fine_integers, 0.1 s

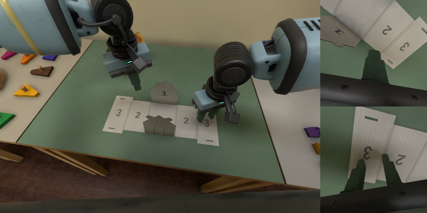R 451 -162 41, -1 -1 -100, -28 96 -1, 32. L 527 58 117, -1 -10 -99, -29 95 -10, 0. Base. Head -2 55. Camera 218 -3 440, 57 -2 -82, -4 -100 0
45120,-16201,4134,4397,-31019,122,3160,52659,5830,11694,4517,-30834,1550,0,0,0,0,-367,9594

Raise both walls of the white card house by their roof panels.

44992,-16895,4534,6819,-30585,133,1895,52639,8211,10996,6937,-30419,1281,47,-8,8,0,-370,9593
